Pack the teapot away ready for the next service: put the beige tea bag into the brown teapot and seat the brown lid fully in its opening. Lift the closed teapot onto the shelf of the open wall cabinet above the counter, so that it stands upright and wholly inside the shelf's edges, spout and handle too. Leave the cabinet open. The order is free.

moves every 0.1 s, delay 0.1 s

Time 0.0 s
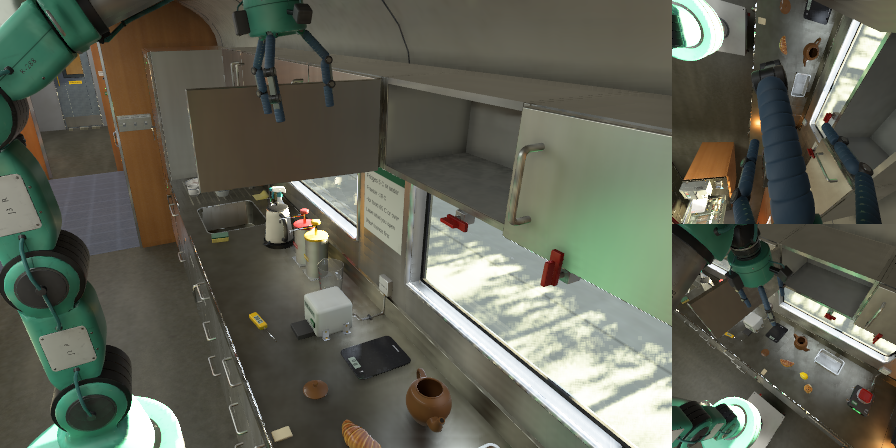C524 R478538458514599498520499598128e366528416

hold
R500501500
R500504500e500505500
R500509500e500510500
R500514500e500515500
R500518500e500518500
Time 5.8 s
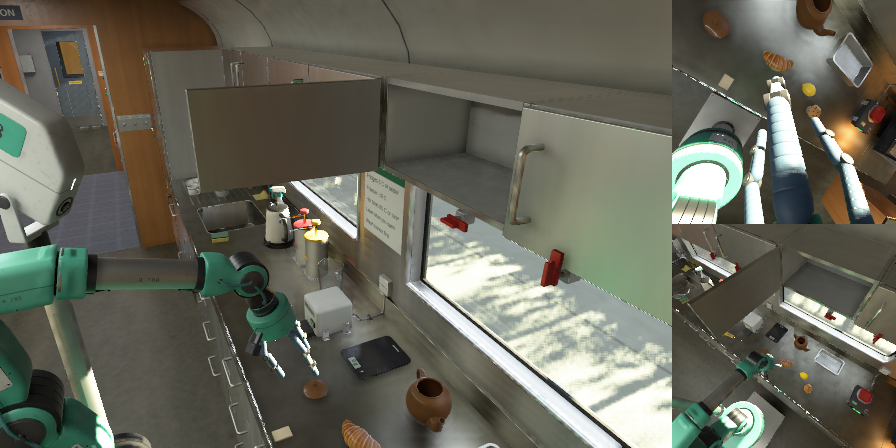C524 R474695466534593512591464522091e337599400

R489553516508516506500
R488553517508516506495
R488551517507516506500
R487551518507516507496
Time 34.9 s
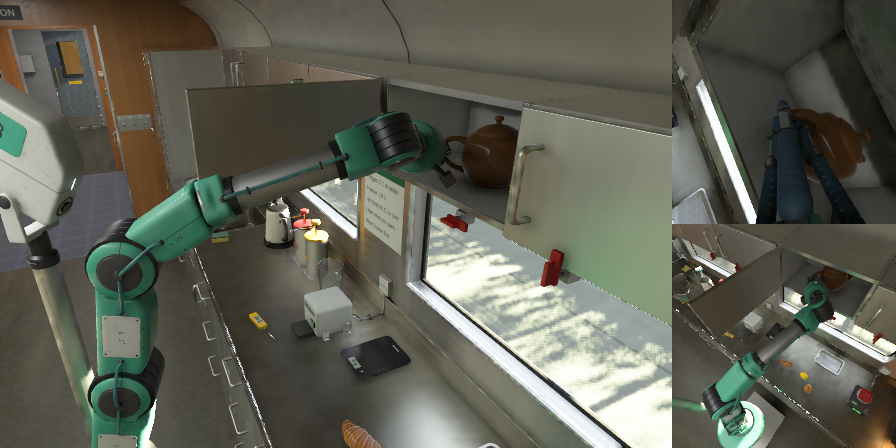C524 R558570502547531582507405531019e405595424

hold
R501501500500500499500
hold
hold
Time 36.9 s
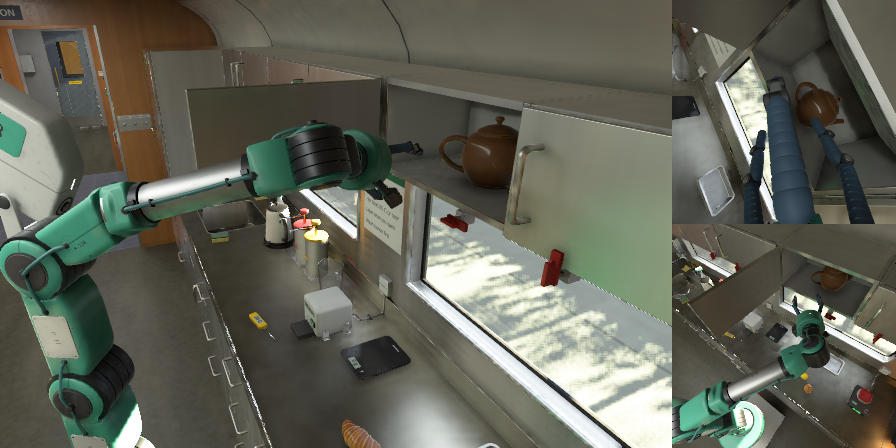C524 R526566467548529583507405529096e373591420

R491500493
hold
R501500500500500500500
hold
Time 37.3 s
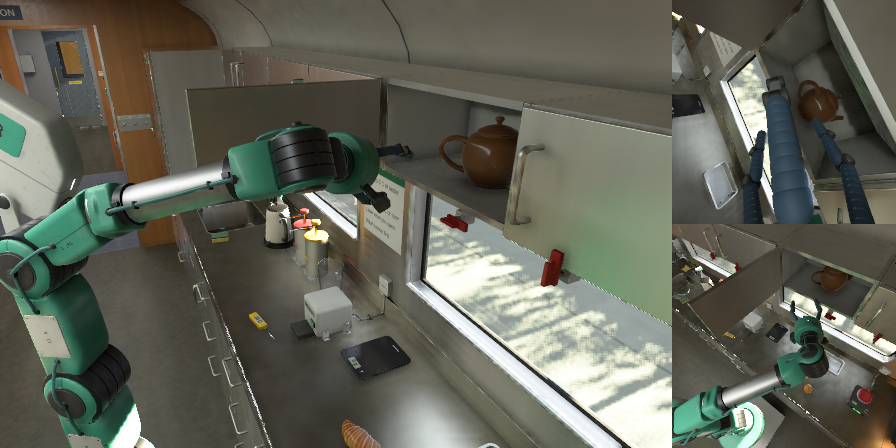C524 R522566463547529583507405530096e370591421

hold
hold
hold
R500500500
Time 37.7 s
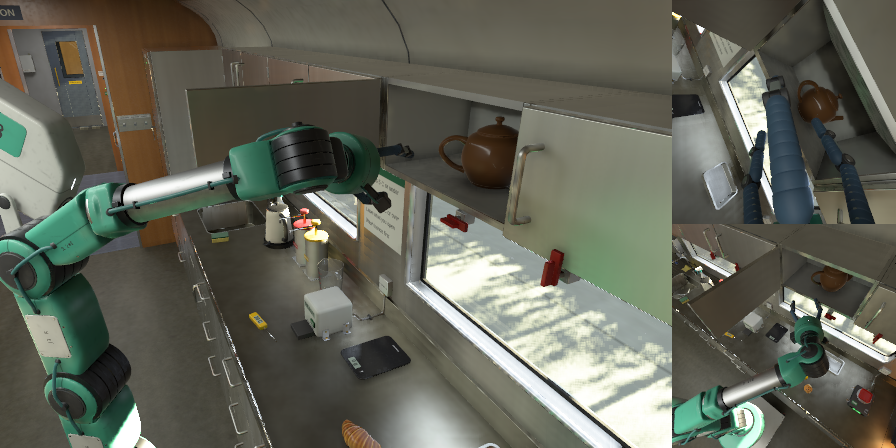C524 R522566463547529583507405530096e370591421

hold
hold
hold
hold
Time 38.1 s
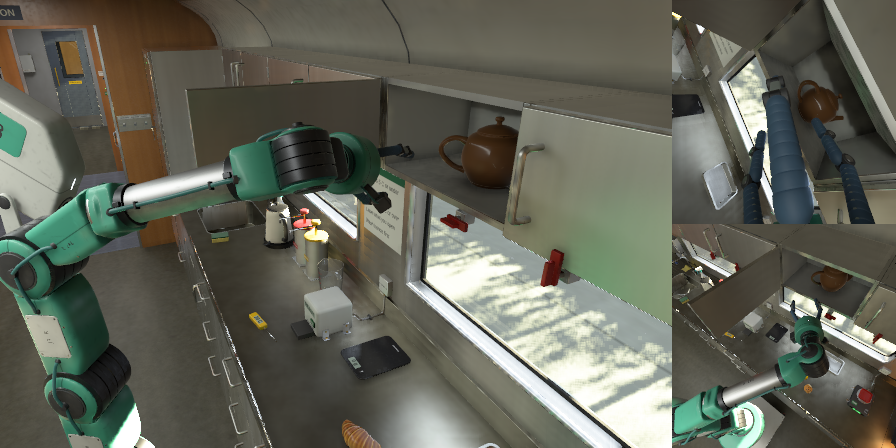C524 R522566463547529583507405530096e370591421

hold
hold
hold
hold
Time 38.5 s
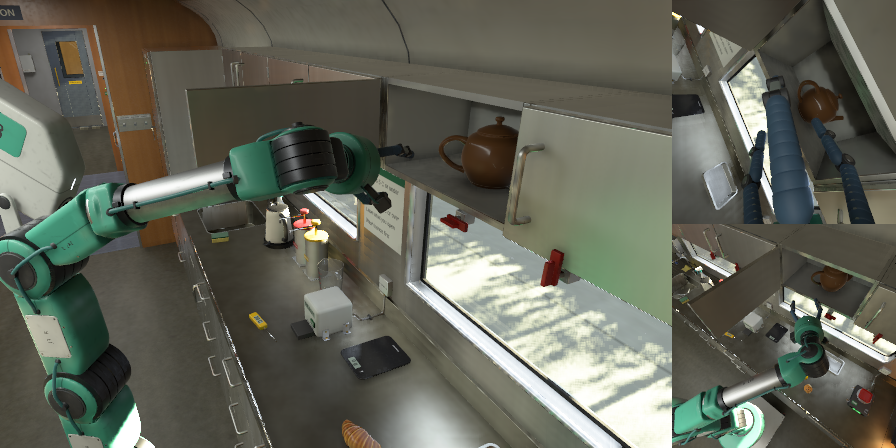C524 R522566463547529583507405530096e370591421

done
